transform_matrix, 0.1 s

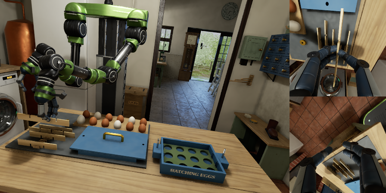R 467 -307 179, 11 -8 -99, -82 56 -14, 25, tips 0 -22 145, 12 20 146, -12 20 146. L 686 -41 145, -11 0 -99, 99 1 -11, 0, tips 0 8 144, 12 -8 146, -12 -8 146. Base. Camera 1278 395 501, -95 -5 -32, -9 99 12
right matrix: -0.562 -0.819 0.114 0.467 -0.827 0.557 -0.077 -0.307 -0.001 -0.138 -0.990 0.179; gripper: 0.025; thumb: 0.000 -0.022 0.145; index: 0.012 0.020 0.146; middle: -0.012 0.020 0.146
left matrix: -0.009 0.994 -0.110 0.686 1.000 0.009 0.001 -0.041 0.002 -0.110 -0.994 0.145; gripper: 0.000; thumb: 0.000 0.008 0.144; index: 0.012 -0.008 0.146; middle: -0.012 -0.008 0.146
base: 0.000 0.000 0.000

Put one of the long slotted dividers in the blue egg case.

right matrix: -0.562 -0.819 0.114 0.468 -0.827 0.556 -0.080 -0.304 0.003 -0.139 -0.990 0.179; index: 0.012 0.021 0.146; middle: -0.012 0.021 0.146
left matrix: -0.009 0.994 -0.111 0.686 1.000 0.009 -0.002 -0.039 -0.001 -0.111 -0.994 0.145; thumb: 0.000 -0.005 0.138; index: 0.012 0.005 0.140; middle: -0.012 0.005 0.140
base: 0.000 0.026 0.000
